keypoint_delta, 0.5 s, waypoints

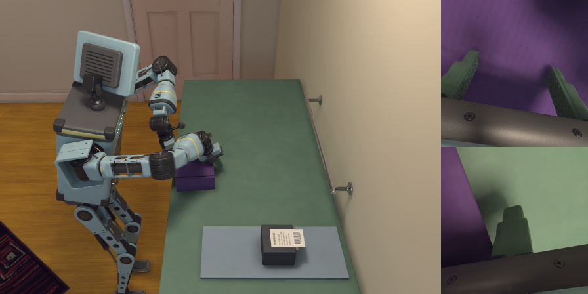R -12 1389 1541, 47 87 14, 87 -49 6, 0. L -217 1325 1549, 31 95 10, 24 2 -97, 80. Base. Camera 1435, -1 64 77, 100 1 0

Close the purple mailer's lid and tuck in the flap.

R500501500500499499500499499 L441502506488497482516503486 B500500500
